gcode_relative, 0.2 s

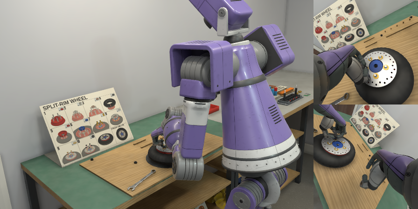R 356 -177 122, 0 0 -100, 87 50 0, 12, tips 18 27 106, 17 66 108, 6 43 74, -10 40 66. L 356 37 67, 1 -14 -99, -100 -10 1, 4, tips 18 -33 106, 18 -60 108, 7 -44 74, -10 -40 66. Base. Camera -591 967 709, 69 -65 -31, -70 -71 -5

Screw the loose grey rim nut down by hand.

T2 G91 G1 X0.4 Y0.4 Z0.1 A0.4 B-1.3 C-9.8 S0.0
T2 M100 (thumb) -1.0 1.2 0.0
T2 M100 (index) 0.0 1.8 0.1
